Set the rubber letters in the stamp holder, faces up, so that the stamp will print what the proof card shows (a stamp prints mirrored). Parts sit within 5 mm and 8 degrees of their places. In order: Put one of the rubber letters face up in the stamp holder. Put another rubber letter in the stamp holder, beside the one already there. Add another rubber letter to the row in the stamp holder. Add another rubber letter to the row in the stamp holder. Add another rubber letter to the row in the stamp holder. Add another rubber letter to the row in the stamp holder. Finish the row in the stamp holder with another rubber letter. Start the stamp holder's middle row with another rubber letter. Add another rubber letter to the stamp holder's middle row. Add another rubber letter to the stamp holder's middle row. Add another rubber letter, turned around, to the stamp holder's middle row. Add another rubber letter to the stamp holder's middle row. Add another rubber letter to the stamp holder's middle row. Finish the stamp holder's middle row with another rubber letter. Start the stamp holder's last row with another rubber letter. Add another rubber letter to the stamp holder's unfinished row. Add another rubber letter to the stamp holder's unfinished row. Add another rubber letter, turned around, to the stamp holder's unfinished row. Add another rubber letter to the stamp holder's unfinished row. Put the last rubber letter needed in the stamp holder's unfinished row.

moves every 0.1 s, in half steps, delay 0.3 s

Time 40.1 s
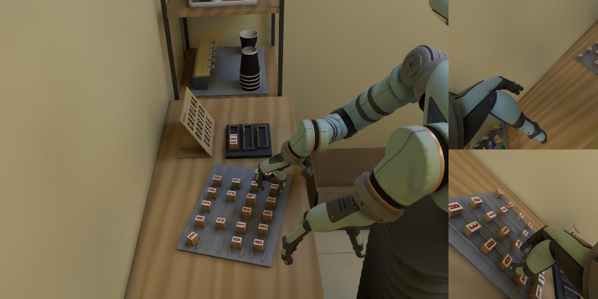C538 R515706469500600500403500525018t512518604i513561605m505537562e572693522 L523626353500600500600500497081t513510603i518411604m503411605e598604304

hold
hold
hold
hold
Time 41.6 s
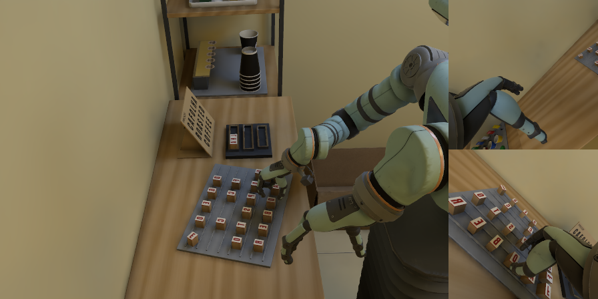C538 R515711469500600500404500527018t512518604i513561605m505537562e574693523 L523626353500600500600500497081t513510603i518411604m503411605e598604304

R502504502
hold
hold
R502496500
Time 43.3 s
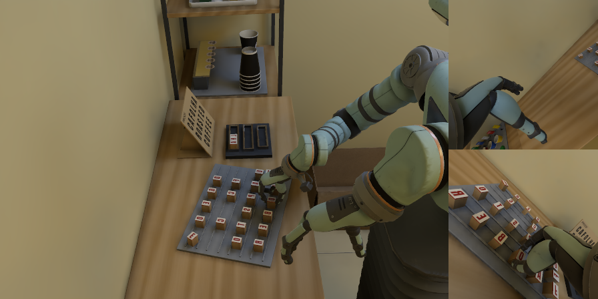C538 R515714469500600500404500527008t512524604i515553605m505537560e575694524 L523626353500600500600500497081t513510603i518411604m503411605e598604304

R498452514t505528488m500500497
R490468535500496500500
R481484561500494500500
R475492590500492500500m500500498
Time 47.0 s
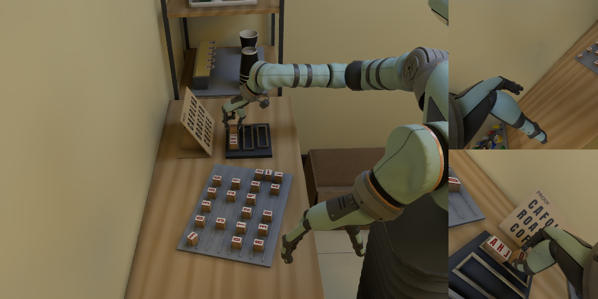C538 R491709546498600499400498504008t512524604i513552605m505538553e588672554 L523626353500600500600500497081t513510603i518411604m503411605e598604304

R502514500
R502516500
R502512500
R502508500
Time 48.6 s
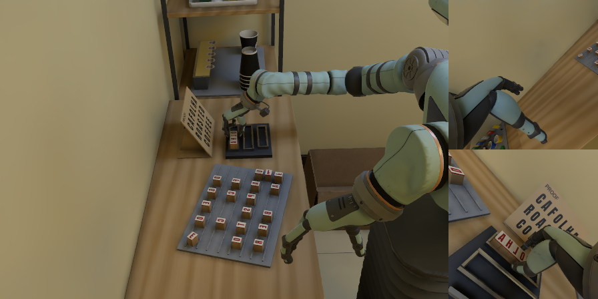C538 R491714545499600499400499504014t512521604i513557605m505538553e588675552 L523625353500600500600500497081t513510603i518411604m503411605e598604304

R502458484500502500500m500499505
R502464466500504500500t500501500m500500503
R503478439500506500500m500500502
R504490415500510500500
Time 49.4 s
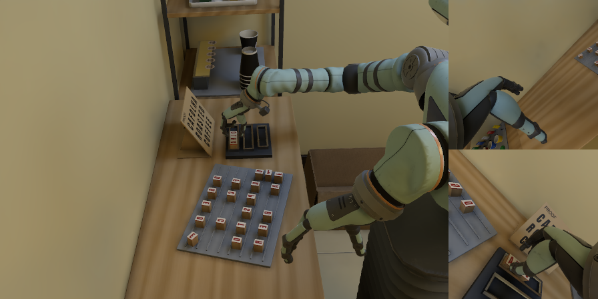C538 R491704526499600500401499512018t513518605i513560605m505536562e582674550 L523625353500600500600500497081t513510603i518411604m503411605e598604304

R505496393498512500500
R505498405500512500500
R504504431500508500500
R503510457498504500500
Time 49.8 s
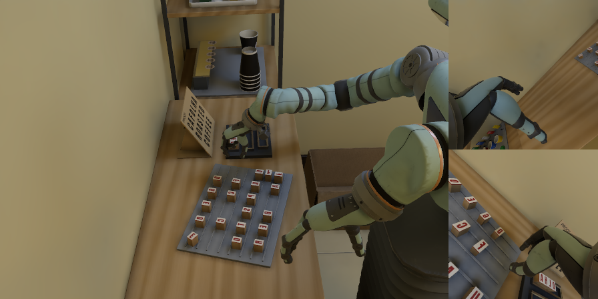C538 R492704500500600500403500523018t513518605i513560605m505536562e572682538 L523626353500600500600500497081t513510603i518411604m503411605e598604304

R502516482
R502518496
R502514502500500500500
R502508502
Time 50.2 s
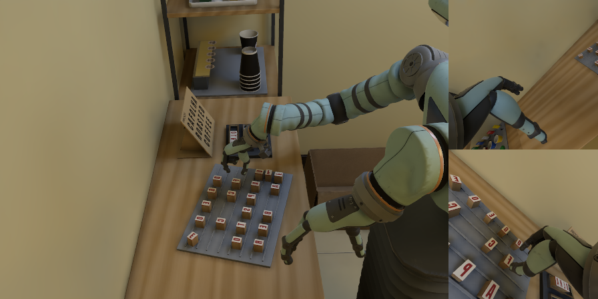C538 R492707489500600500404500527018t513518605i513560605m505536562e569685530 L523626353500600500600500497081t513510603i518411604m503411605e598604304

hold
hold
hold
hold
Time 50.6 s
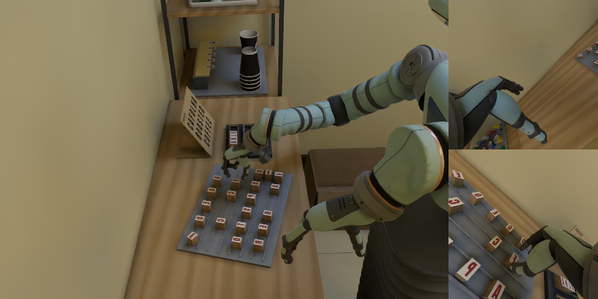C538 R492709489500600500404500527018t513518605i513560605m505536562e569686530 L523626353500600500600500497081t513510603i518411604m503411605e598604304

hold
R502498504
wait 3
R502502502500502500500
R500510502
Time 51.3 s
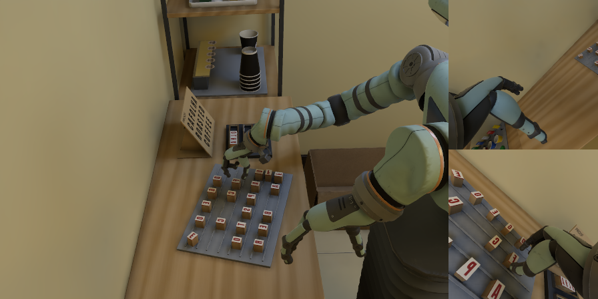C538 R492709490500600500404500527018t513518605i513560605m505536562e569686530 L523626353500600500600500497081t513510603i518411604m503411605e598604304

R500518500
R502522500
R502516502
R502508500
R502504502
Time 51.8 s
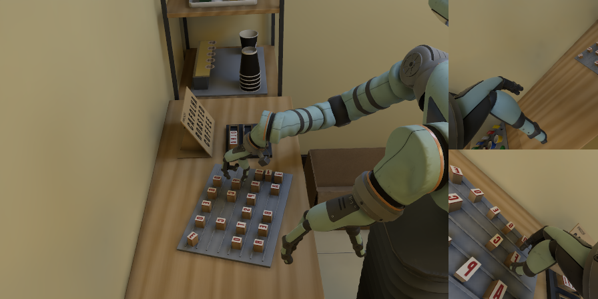C538 R492712490500600500404500528018t513518605i513560605m505536562e570687530 L523626353500600500600500497081t513510603i518411604m503411605e598604304

R502500502
hold
hold
Rt500506500i500495500
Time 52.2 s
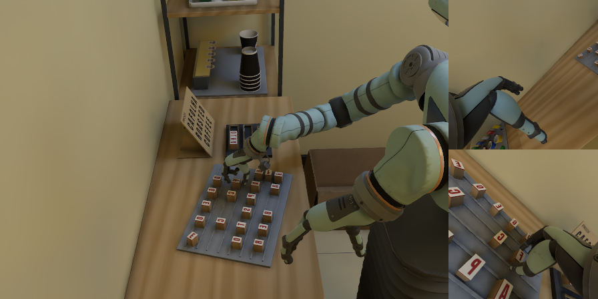C538 R492715490500600500404500528018t513518605i513560605m505536562e571687530 L523626353500600500600500497081t513510603i518411604m503411605e598604304

R502498500
Rt500506500i500495500
Rt500505500i500495500
R502498502t500501500i500498500
Rt501511497i501489497m500500499
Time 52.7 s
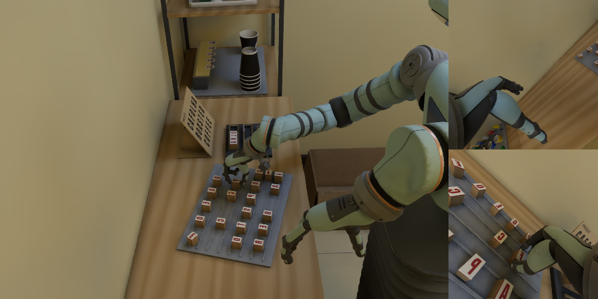C538 R492715490500600500404500528011t513523605i513556606m505536562e571687530 L523626353500600500600500497081t513510603i518411604m503411605e598604304

R502494502t502522492i503479492m500500497
R502486502t503529487i505472487
R502468500m500500497
R502452502t503528487i506471486m500500497
R503448506
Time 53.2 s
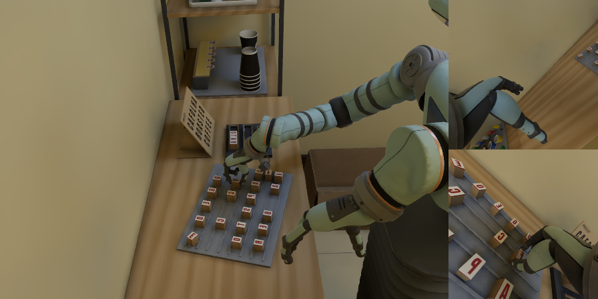C538 R492714490500600500404500528007t513526604i513554605m505536560e571687530 L523626353500600500600500497081t513510603i518411604m503411605e598604304

R502452514m500500497
R500466534500496500500
R501482558500492500500
R502492584500490500500m500500498
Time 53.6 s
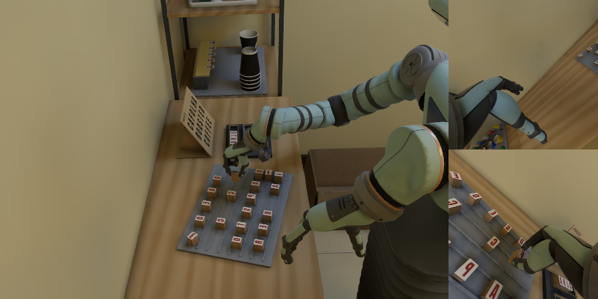C538 R492705491500600500404500528007t513526604i513554605m506537557e568685531 L523626353500600500600500497081t513510603i518411604m503411605e598604304

R500496605500488500500
R499498613500486500500
R500498615500486502500m500501499
R500498615500486502500
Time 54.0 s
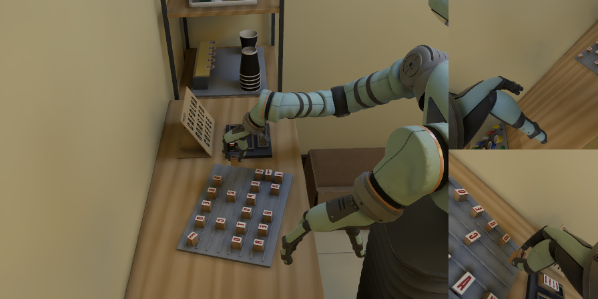C538 R492702505500600500402500522007t513526604i513554605m506537555e575680542 L523626353500600500600500497081t513510603i518411604m503411605e598605304

R499498611502486500500
R500496603502488500500
R501496591500490502500
R500500568500492502500
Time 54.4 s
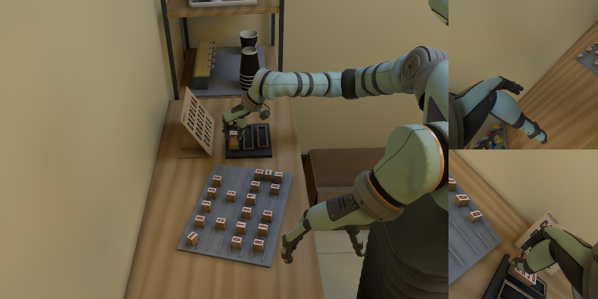C538 R491702534500600500400500509007t513526604i513554605m506537553e584673552 L523625353500600500600500497081t513510603i518411604m503411605e598604304

R501504542502494500500
R502510520
R503512506
R502510500
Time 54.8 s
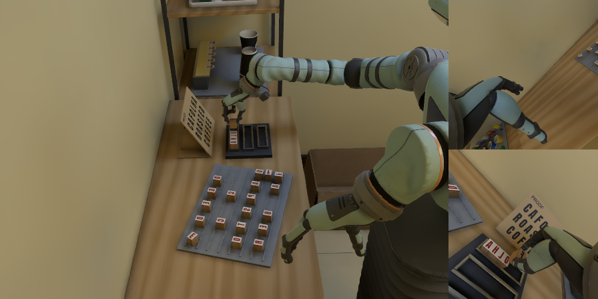C538 R491702549500600499400500503007t513526604i513554605m506538553e587670555 L523625353500600500600500497081t513510603i518411604m503411605e598604304

R502504498
R502500498
hold
hold
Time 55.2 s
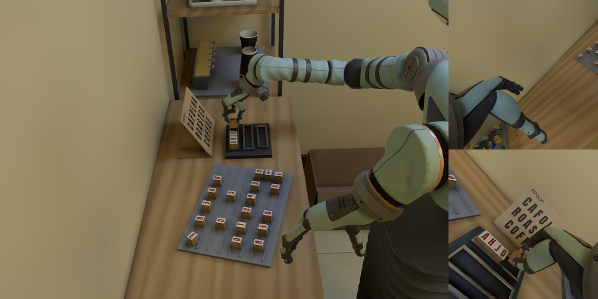C538 R491705550500600500400500502007t513526604i513554605m506538553e587671555 L523626353500600500600500497081t513510603i518411604m503411605e598604304

hold
Rt502527488m500500499
hold
R502496498
hold
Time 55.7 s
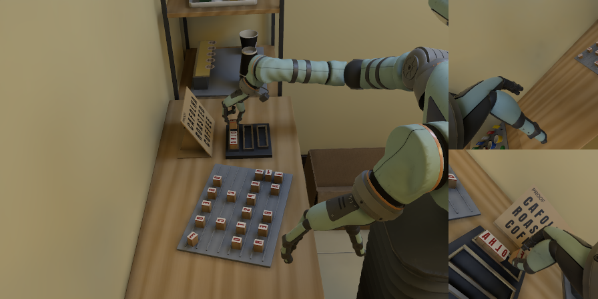C538 R491705550500600500400500502007t513526604i513554605m506538553e587671555 L523626353500600500600500497081t513510603i518411604m503411605e598604304

hold
hold
R504500500498498504500
R504504500497498508500
R504508500
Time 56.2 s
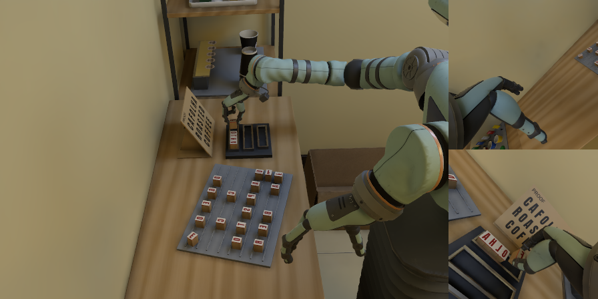C538 R491705550500600500400500502007t512526604i513554605m506538552e587671555 L523626353500600500600500497081t513510603i518411604m503411605e598604304

R502514498
R502518496500500502500
R502518496
R502516498
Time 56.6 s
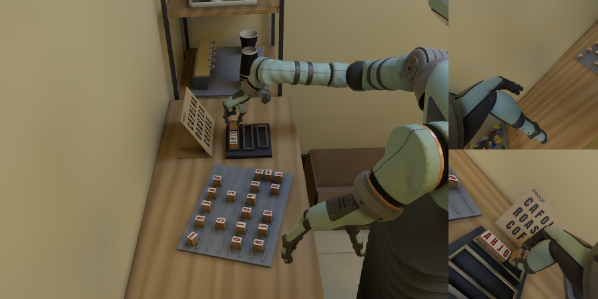C538 R491707550496600499400496501007t512526604i513554605m506538552e589673554 L523625353500600500600500497081t513510603i518411604m503411605e598604304

R502516498
R502514498
R502514500
R502512500
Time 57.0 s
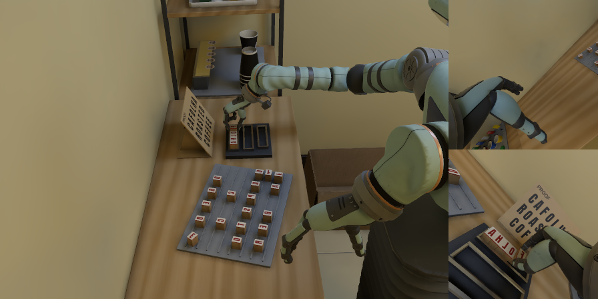C538 R491712549496600499400496501007t512526604i513554605m506538552e590675553 L523626353500600500600500497081t513510603i518411604m503411605e598604304

R502508500
hold
hold
R502502500t502514496i503484495
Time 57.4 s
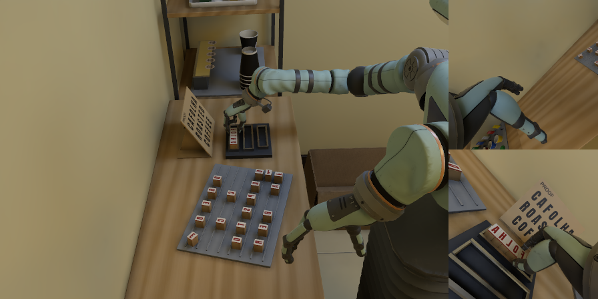C538 R491714549495600499400495501007t512527604i513554605m506538552e590676552 L523626353500600500600500497081t513510603i518411604m503411605e598604304

R502500500t501500500i500499500
R502498500t500499500i500501500
R502498500t500499500i500501500
Rt500499500i500502500
R502496500t500498500i500502500
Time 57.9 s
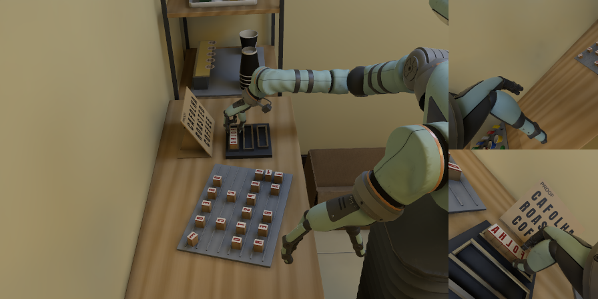C538 R491714549496600499400496501010t512525604i512556606m506538552e590676552 L523626353500600500600500497081t513510603i518411604m503411605e598604304

R502490500502500496500t500493500i500506500m500499504
R500484500503500492500t501494500i500504500m500499505
R500470500t501496500i500501500m500500505
R502458496500500498500m500500505
R506458485500502500500m500500505
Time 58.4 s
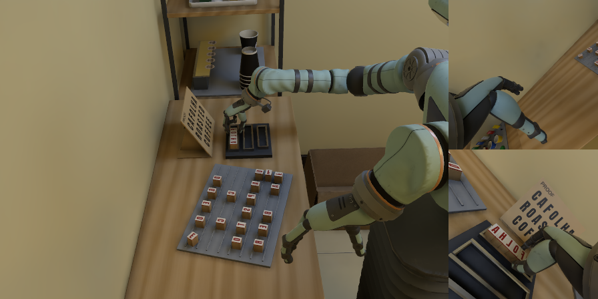C538 R491713549498600500400498501016t511520604i512561606m506537554e588674553 L523625353500600500600500497081t513510603i518411604m503411605e598604304

R510464469500504500500
R515478444500506500500
R519490419498508500500e499518488
R523496405498512500500e494526481
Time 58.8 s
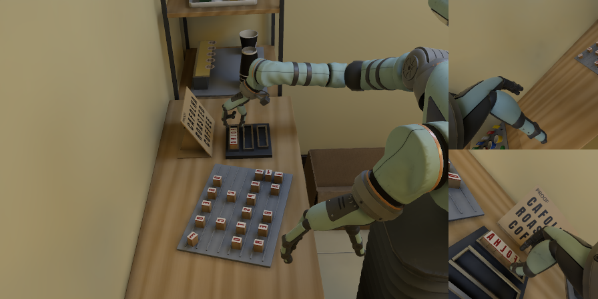C538 R492705547500600500400500503018t512518604i512561606m506536561e588671555 L523625353500600500600500497081t513510603i518411604m503411605e598604304

R526498396500512500500e485526478
R527498392500512498500e479528472
R527496390498512498500
R525496392498512500500
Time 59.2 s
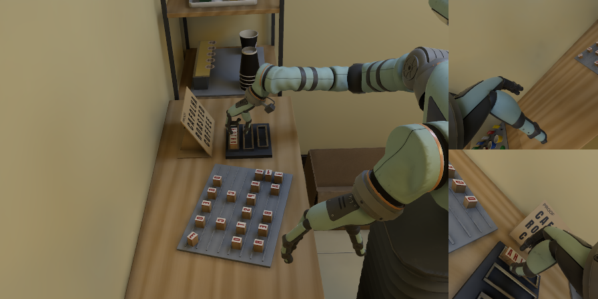C538 R496704529499600500401499510018t512518604i512560606m506536562e587676551 L523625353500600500600500497081t513510603i518411604m503411605e598604304

R526498394498512500500
R525498402500512498500
R522498413500510498500
R517504438498508500500
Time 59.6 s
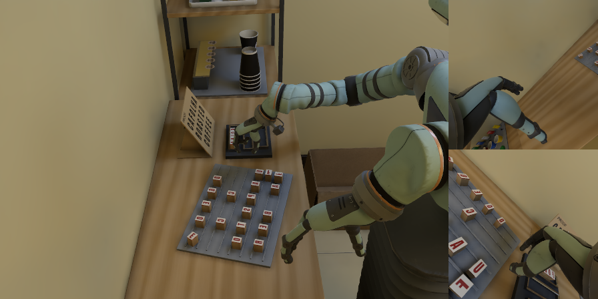C538 R501704504499600500402499520018t512518604i512560606m506536562e580683542 L523626353500600500600500497081t513510603i518411604m503411605e598604304

R511510460
R506516481500502500500
R503520496
R502514502
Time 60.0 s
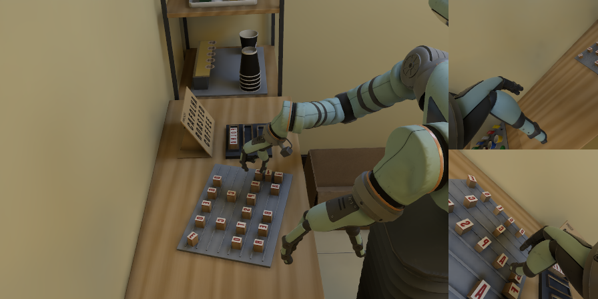C538 R505705487499600500404499527018t512518604i512560606m506536562e575688532 L523626353500600500600500497081t513510603i518411604m503411605e598604304

R502506504
R502502502
hold
hold
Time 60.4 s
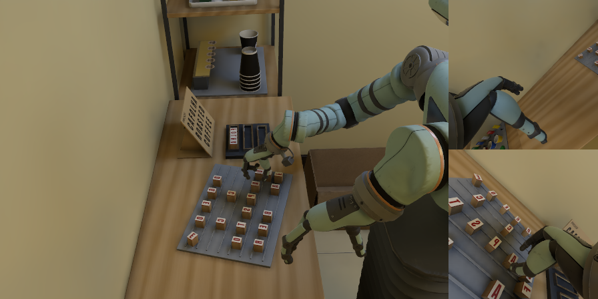C538 R505708486499600500404499527018t512518604i512560606m506536562e576689532 L523626353500600500600500497081t513510603i518411604m503411605e598604304

hold
hold
hold
R500498504
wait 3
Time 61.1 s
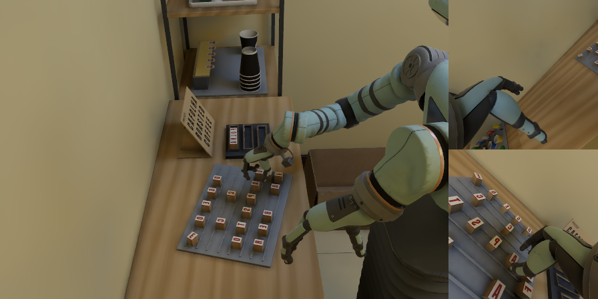C538 R505709486499600500404499527018t512518604i512560606m506536562e576689532 L523626353500600500600500497081t513510603i518411604m503411605e598604304

R502504500
R502510500
R502516500
R500520502
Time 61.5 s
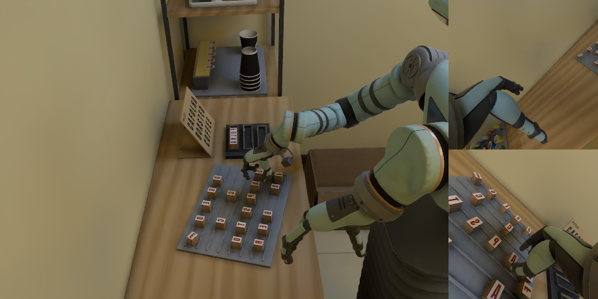C538 R505709486499600500404499527018t512518604i512560606m506536562e576689532 L523626353500600500600500497081t513510603i518411604m503411605e598604304

R502518502
R502510502
R502504500
hold
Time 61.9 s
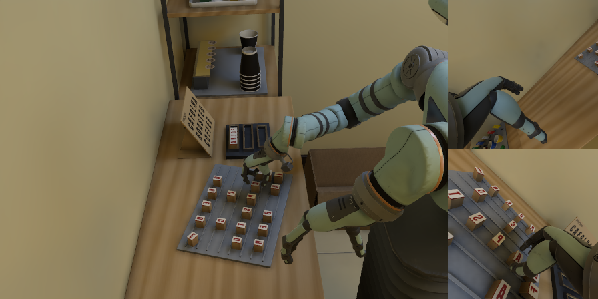C538 R505714486499600500404499527018t512518604i512560606m506536562e578690532 L523626353500600500600500497081t513510603i518411604m503411605e598604304

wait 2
Rt500505500i500493500
R502498502
Rt500505500i500493499
Rt500504500i501493500
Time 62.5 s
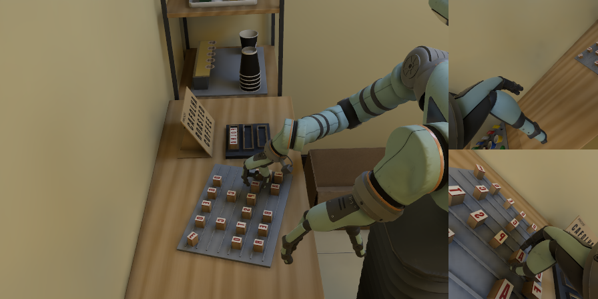C538 R505715486499600500404499527018t512518604i512560606m506536562e578690532 L523626353500600500600500497081t513510603i518411604m503411605e598604304

Rt501504499i501493498
Rt502515495i503483494m500500498
R502494500t503526490i505475488m500500497
R502486500t503529488i505474487
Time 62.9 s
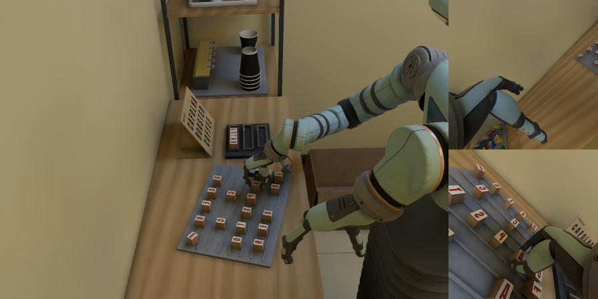C538 R505715486499600500404499527011t512522605i513554606m506537562e578690532 L523626353500600500600500497081t513510603i518411604m503411605e598604304

R502468502t503529488i505473487m500500497
R502454504
R501448506i505473486m500500497
R497452512i505472486
